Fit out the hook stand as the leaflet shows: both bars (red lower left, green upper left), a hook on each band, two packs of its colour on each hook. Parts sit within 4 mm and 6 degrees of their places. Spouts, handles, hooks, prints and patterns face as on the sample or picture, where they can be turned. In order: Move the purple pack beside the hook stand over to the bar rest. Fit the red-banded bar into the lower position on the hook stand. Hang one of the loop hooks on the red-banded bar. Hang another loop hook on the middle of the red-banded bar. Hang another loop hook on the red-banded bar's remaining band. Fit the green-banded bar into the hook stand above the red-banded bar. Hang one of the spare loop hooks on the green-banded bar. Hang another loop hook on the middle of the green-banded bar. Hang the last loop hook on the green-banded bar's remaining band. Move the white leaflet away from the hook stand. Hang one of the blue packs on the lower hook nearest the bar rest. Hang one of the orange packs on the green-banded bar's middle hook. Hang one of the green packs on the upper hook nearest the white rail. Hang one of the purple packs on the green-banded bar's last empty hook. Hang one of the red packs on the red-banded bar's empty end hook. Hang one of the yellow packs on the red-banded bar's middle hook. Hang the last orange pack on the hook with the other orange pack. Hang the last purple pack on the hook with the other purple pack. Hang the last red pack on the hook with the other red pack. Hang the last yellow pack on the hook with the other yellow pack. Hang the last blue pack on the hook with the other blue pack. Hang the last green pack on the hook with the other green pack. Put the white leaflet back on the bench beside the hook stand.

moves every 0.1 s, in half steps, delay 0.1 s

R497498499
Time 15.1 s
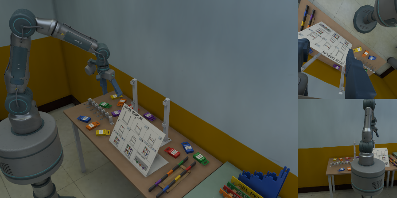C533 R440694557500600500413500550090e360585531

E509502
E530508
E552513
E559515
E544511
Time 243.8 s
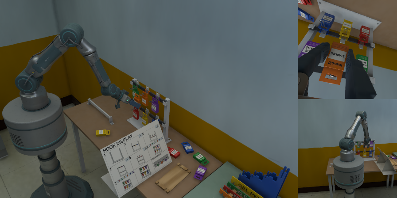C533 R478742605555568547435500576048e399613575

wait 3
R506496505
R514496512
R517498514
R512498513
R509498511
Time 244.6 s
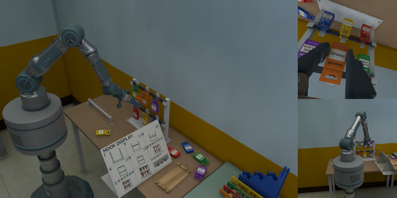C533 R481742607555568547435500576048e399614576

R509500511
R511502509
R512502510
R512502513
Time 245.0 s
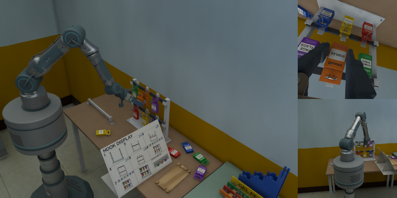C533 R484742609555568547435500576048e401616577

R512500513
R508502509
R502502501
hold
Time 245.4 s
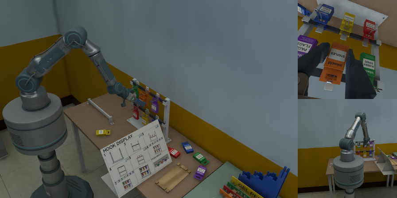C533 R487743612555568547435500576048e402617579

R497498497
hold
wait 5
R497494500
R496492502
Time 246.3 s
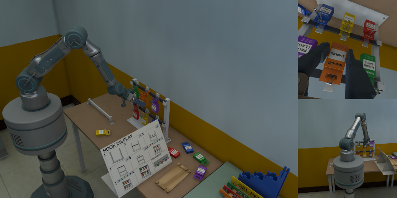C533 R487744612556568547435500576048e403618579

R496494502
R496500499
hold
hold
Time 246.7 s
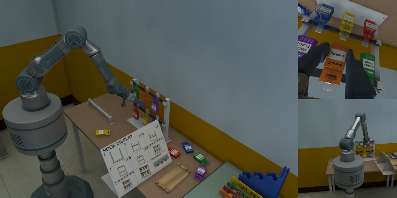C533 R487744612555568547435500576048e402618579

hold
R497498500500500500513
hold
hold
hold
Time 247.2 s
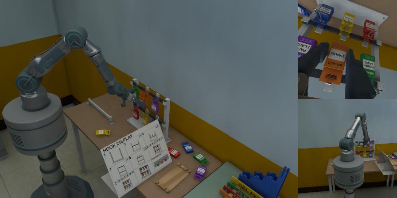C533 R487744612555568547435500576058e403618579

hold
R494496500
R493496502
hold
hold
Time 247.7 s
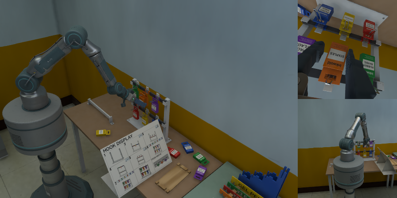C533 R487744612555568547435500576061e402618579

hold
R488486492
R478474486
R466466482
R456466484500500503500
